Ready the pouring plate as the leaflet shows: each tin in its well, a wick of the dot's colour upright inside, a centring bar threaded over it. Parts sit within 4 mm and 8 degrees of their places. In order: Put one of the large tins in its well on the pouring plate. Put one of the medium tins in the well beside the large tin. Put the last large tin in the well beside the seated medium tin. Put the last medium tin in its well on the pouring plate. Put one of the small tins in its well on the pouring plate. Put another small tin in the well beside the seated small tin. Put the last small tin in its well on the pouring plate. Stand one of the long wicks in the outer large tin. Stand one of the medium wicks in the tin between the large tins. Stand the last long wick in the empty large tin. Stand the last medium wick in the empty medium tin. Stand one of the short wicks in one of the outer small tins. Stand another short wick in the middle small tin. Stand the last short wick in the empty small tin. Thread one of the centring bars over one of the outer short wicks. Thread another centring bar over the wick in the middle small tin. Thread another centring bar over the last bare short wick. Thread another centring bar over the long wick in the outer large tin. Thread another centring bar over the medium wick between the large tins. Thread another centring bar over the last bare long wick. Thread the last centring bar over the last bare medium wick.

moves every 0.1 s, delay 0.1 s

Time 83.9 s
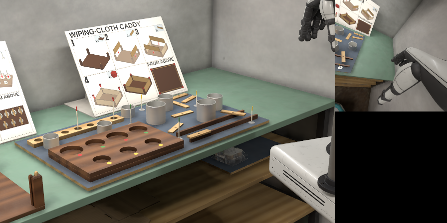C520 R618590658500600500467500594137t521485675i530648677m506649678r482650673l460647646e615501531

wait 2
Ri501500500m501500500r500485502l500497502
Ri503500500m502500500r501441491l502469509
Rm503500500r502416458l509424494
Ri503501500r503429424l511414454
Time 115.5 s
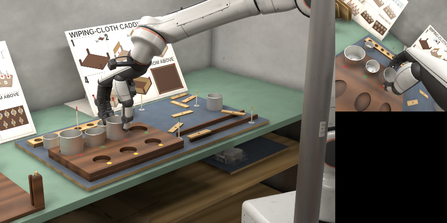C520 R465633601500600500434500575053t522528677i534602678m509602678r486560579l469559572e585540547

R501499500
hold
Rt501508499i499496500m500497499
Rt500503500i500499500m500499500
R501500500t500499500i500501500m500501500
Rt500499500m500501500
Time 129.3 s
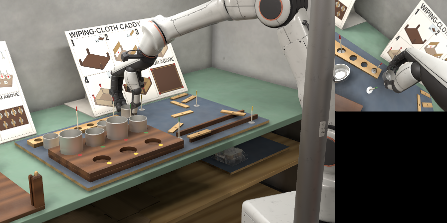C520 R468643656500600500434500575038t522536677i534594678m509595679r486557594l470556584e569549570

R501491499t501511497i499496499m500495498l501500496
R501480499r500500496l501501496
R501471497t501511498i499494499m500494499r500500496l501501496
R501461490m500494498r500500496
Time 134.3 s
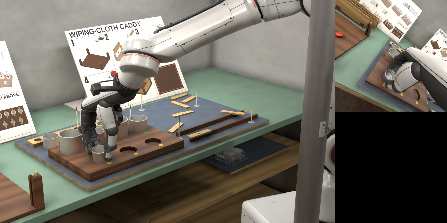C520 R458638561497600498434500575036t523537677i534594678m509594677r486560580l469560572e584540541

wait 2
R502501501
hold
R502498501
R502495501
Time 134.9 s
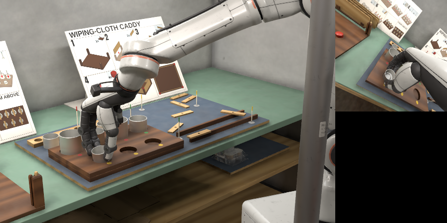C520 R458638561497600498434500575036t522538676i534594678m508594678r486561579l469560572e583540541

R502493501499500500500
R501492501499500501500
R502492501497500504500
R503494502495500507500
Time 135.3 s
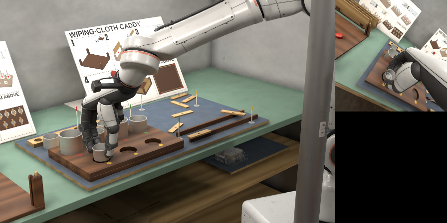C520 R458636561497600497434500575036t521538676i534594678m508595678r486561579l469560572e585540541

R504495502494500508500
R503495502495500507500
R502496501497500504500
R502498501498500502500
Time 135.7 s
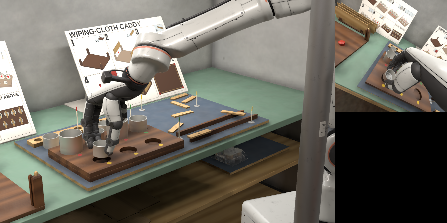C520 R459634562487599489434499575036t521538676i534594678m508595678r486561579l469560572e591539542

hold
hold
hold
hold
R500500500501500499500
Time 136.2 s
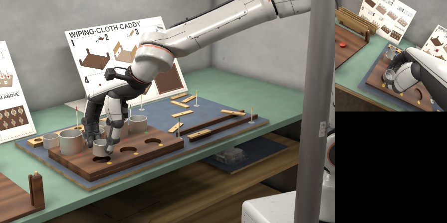C520 R459634562485598488434499575036t521538676i534594678m508595678r486561579l469560572e592538542

Rt502510499i499494499m501494499
R500500499
R501500500501500500500
R501500500501500499500
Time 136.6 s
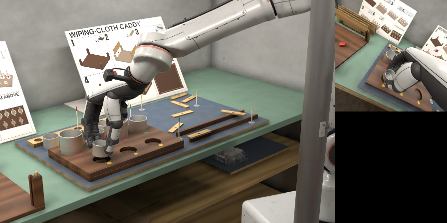C520 R459634562486598489434499575036t521537677i534594678m509594679r486561579l469560572e591538542

R501500500501500499500
R500499500501500499500
hold
R501500500501500499500
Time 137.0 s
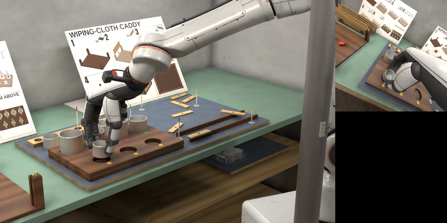C520 R459634562487599490434499575036t522537677i534594678m509594679r486561579l469560572e591539542

R501501499
hold
R500500500501500499500
hold
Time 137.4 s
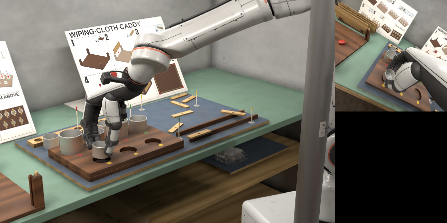C520 R459634561488599491434499575036t522537677i534594678m509594679r486561579l469560572e590539542

R500500500501500499500
R501501499
R501505499
R501509500
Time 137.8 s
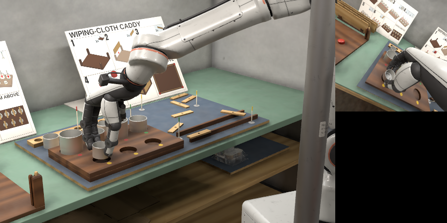C520 R459635561490599493434499575036t522537677i534594678m509594679r486561579l469560572e589539542

R500509501
R501506501
hold
hold
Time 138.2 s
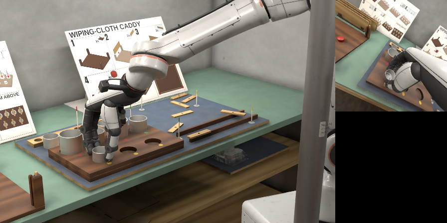C520 R458639561490599493434499575036t522537677i534594678m509594679r486561579l469560572e587539542

R501500500
hold
hold
R501501500
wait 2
R501501500500499500500t501506499i499497500m500497499
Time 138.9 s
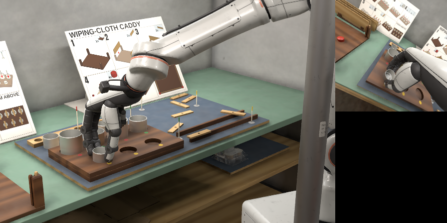C520 R458639561490599493434499575036t522537677i534594678m509594679r486561579l469560572e588539542

R501501500500497500500t500501500i500500501m500499500
Rt500499500i500501500m500501500
Rt500499500i500502499m500502500
Rt500498499i500503499m500503500
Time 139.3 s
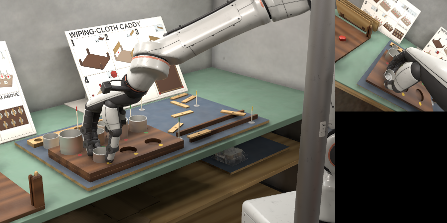C520 R459639561490599493432498573038t522535677i534594679m509594678r486561579l469560572e588539542

Rt500498500i500503500m500504501
Rt500495499i500505500m500509500r500498505l501497503
R501499500t500497500m500510501l500498504
R501493500t500499500i499503500m500509501r500497510l501497508
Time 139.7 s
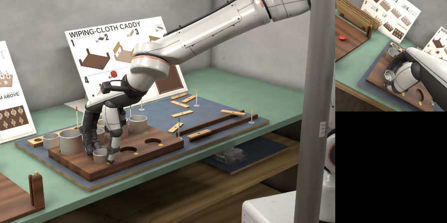C520 R459639561490599493432498573047t522531677i534599678m509599678r486560582l469558574e588539542

R501484501t500499500i499503500m500506500r500499506l500499505
R500471506i500503500m500502500r500500505
R500464512t500498500m500499500r500500503l501500502
R499470520500504499500i500501500l501500502
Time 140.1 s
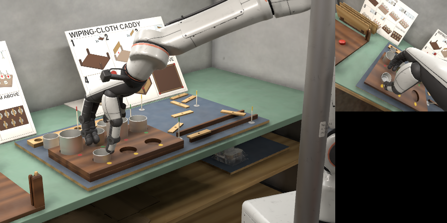C520 R458630563490599493432498573053t522530677i534603678m509606678r486559589l469556580e590539542

R498482527500508499500m500498500r500500503l501500502
R497491525500512499500r500499502l500500503
R499496520500516498500r500499502
R499498518501518498500
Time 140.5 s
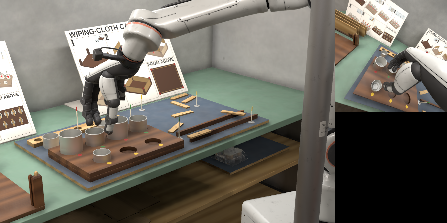C520 R458623573490599493443500582054t522529677i534603678m509604678r486558593l469556583e589539543

R498499520501518498500l501499501
R498499524501518497500
R498500527501518497500
R498501530501519498500
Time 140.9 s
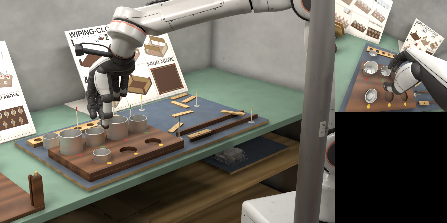C520 R457623583492600496467502594054t522529677i534603678m509604678r486557594l470555585e580540544

R498502531501518498500
R497501533501518497500
R497501531501518497500
R497502529501518498500
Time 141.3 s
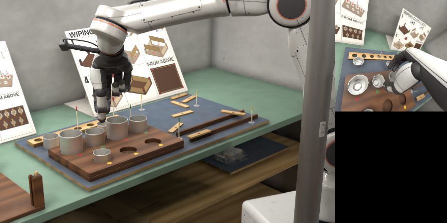C520 R456623596495600498494502600054t522529677i534603678m509604678r486557594l470555585e569544547

R498503526501518498500
R499502522501518498500
R498502520501518497500
R498503518501518497500
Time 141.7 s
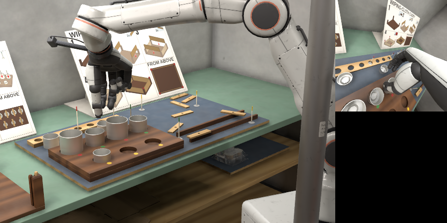C520 R455624607497600499522502598054t522529677i534603678m509604678r486557594l470555585e557550551

R499506517501516498500
R499513522501510499500
R499520527
R499521520
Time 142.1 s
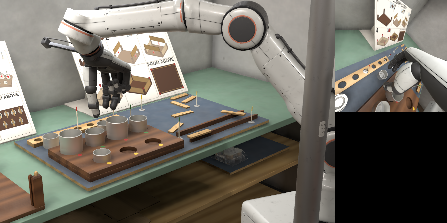C520 R454629616500600500540500592054t522529677i534603678m509604678r486557594l470555585e546559556

R500516509
R501510502
R501504499
R501501499
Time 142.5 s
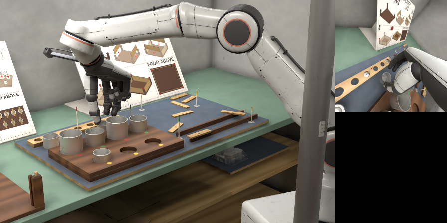C520 R454635620500600500540500592054t522529677i534603678m509604678r486557594l470555585e544561558

R501500499500500500500
hold
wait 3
R501498499
hold
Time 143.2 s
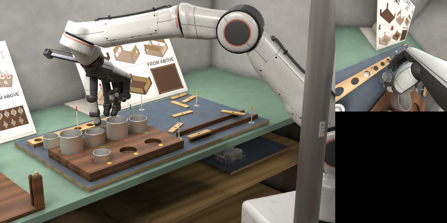C520 R454636620500600500540500592054t522529677i534603678m509604678r486557594l470555585e544561558

hold
hold
R501505500
R501511500
R501513499
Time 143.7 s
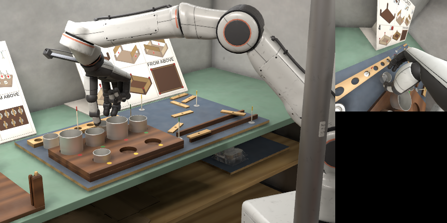C520 R454636620500600500540500592054t522529677i534603678m509604678r486557594l470555585e544561558

R501511499t500504500i500498500m500496500
R501508499t500506500i500495500m500494500
R501504500m500494500
R501501500t500505500i500495500m500494500
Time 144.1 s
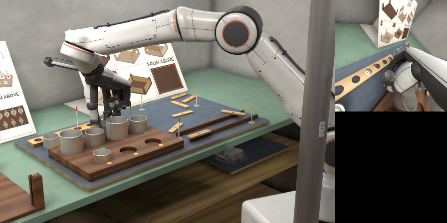C520 R454642620500600500540500592048t522532677i534601678m509601678r486557594l470555585e543562559

Rt500504500i500496500m500494500
Rt500505500i500496500m500494500
Rt500500499i500495500m500500499
Ri500495500m500500499
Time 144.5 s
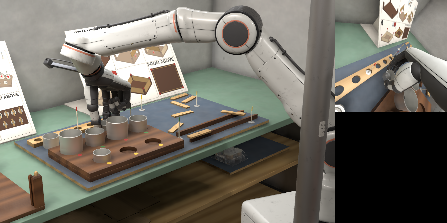C520 R454642620500600500540500592038t522536677i534596678m509595679r486557594l470555585e543562559

R501498500t500504499i500500499m500497499
R501495500t500509499i500500499m500495499r500500498l500501498
R501491499t500510499m500495499r500500496l501500496
R501482499i499498500r500500496l501500496
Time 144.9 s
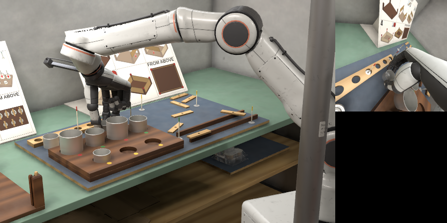C520 R454642620500600500540500592038t522536677i534595677m509595678r486557593l470555584e543562559

R501471499i499497499m500494498r500500496l501501496
R502459499t500508498r500500496l501501496
R502452498r500500496
R506459489500496500500t501510498i500497500m500493498r500501496l500501497
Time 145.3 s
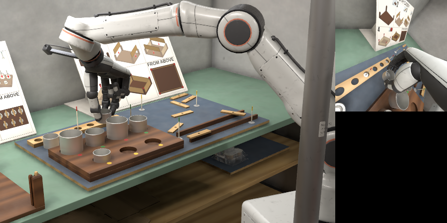C520 R454630620500600500540500592037t522537677i533594677m509595678r486557588l470556579e545560558

R511474478500490500500t501511498i500496500r499501496l500501497
R517488467500485500500r499501496l500501497
R520499461500483500500r499501497l500501497
R521504457500482500500r500501497
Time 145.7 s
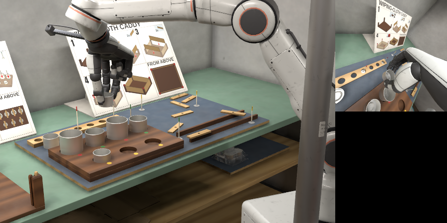C520 R457618612500600500528500596036t522537677i534594678m509595678r486558583l470558575e554552553

R521504457500481500500r500502498l500501498
R521504458499481500500
R521504458499481500500
R520504462499482500500r499502499
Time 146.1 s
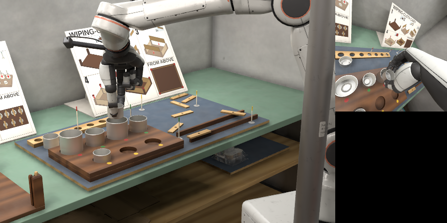C520 R466621593500600501499499600036t522537677i534594678m509595678r486559580l469559573e574542545

R518506465499483499500
R514515472499487499500
R510523480499493500500
R506524490499497500500
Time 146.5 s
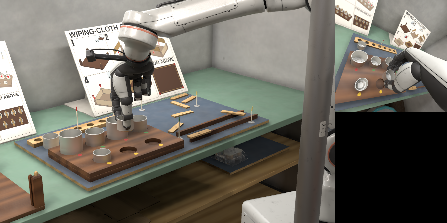C520 R473624578500600501475499597036t522537677i534594678m509595678r486561579l469559572e588539542

R503518497
R501512500
R501507500
hold
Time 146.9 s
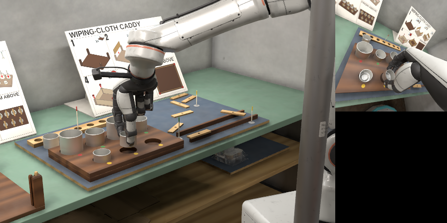C520 R474633575500600500472500596036t522537677i534594678m509595678r485561579l469559572e588539542

R501500501
Rm499492497
hold
hold
